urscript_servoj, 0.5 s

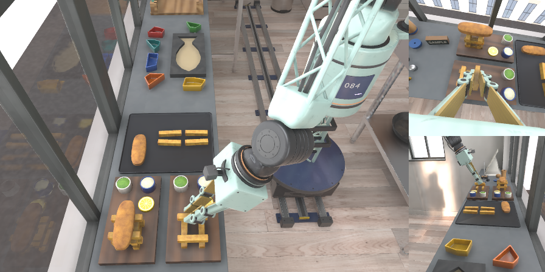R joints 36 51 99 113 -27 -66, 679 -646 90, -1 -51 -86, -100 0 1, 15. Torso joints 222. Camera 1010 -631 793, -64 2 -76, 3 100 1
servoj([0.6291, 0.8868, 1.7301, 1.9802, -0.4696, -1.1526])
rq_move(233)
set_torso([0.222])

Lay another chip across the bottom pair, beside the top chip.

servoj([0.6288, 0.8927, 1.7311, 1.9581, -0.4591, -1.1254])
rq_move(235)
